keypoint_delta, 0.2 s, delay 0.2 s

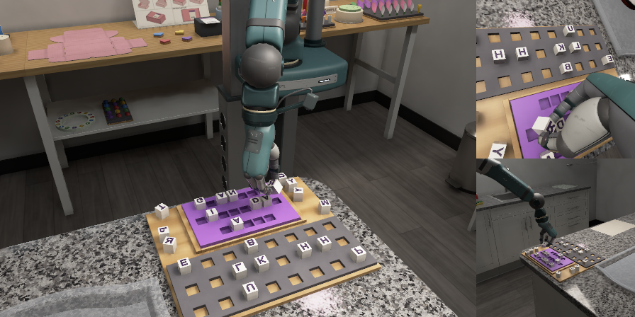R 64 481 657, 31 89 34, -46 45 -77, 8, tips 15 30 124, 16 62 126, 6 44 68. Base. Camera 561, 0 54 84, 100 0 0

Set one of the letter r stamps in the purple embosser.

R440508518558484455554482483t501504499i500497499m500500500 B500500500
